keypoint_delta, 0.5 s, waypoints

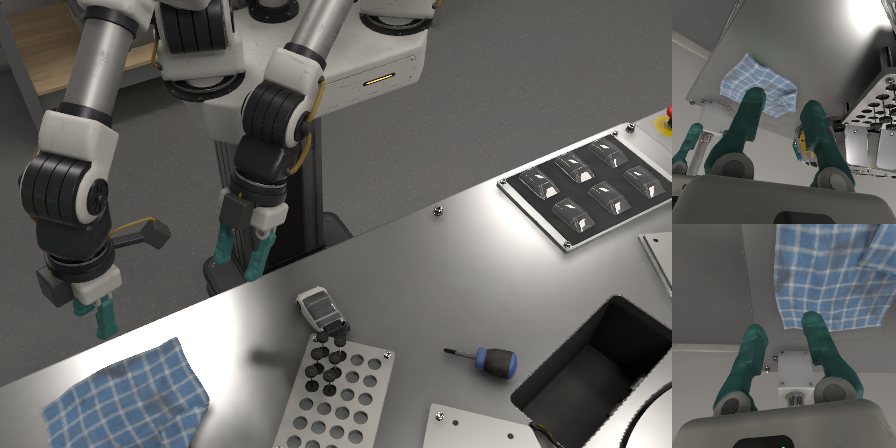R -280 663 454, -9 99 -8, 73 1 -68, 31. L -121 667 538, -28 88 -39, 84 3 -54, 32. Camera 788, 0 74 67, 100 0 0

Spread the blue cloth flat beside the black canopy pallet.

R448575439506500503484499496 L420578444482491491489493501
